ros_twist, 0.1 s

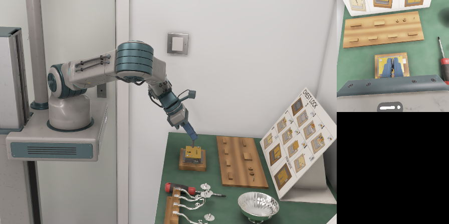R 507 13 117, 59 -7 -80, -11 -99 0, 5. Base. Camera 328 -1328 779, 6 92 -39, 100 -4 4

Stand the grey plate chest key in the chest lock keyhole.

twist: {linear: {x: -0.011, y: 0.008, z: -0.047}, angular: {x: 0.00, y: 0.00, z: 0.00}}
gripper: {position: 0.000}
cmd_vel: {linear: {x: 0.000, y: 0.000}, angular: {z: 0.00}}
